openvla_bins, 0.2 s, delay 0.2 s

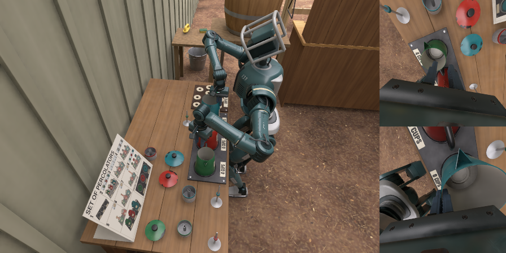R 188 -144 1429, 9 71 70, -95 -14 27, 3. L 49 84 1142, -1 70 72, -75 -48 45, 26. Base. Camera 1103, 0 -69 -72

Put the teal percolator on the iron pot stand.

128 130 130 128 128 128 0 128 128 128 128 128 128 61 128 128 128
